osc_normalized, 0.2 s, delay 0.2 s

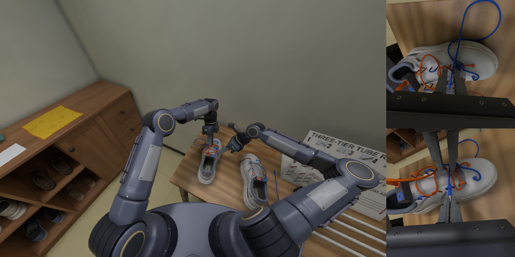R 442 -170 897, 4 54 -84, 79 -53 -30, 2. L 489 -105 913, -40 -7 -92, 79 -53 -30, 13. Base. Head 0 49. Camera 52 -2 1536, 66 0 -75, 0 -100 0

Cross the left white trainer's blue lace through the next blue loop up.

[-0.027, -0.074, 0.055, -0.147, 0.090, 0.058, 1.00, 0.005, 0.002, -0.002, 0.000, 0.000, 0.000, 0.77, 0.000, 0.000, 0.000, 0.000, 0.000]
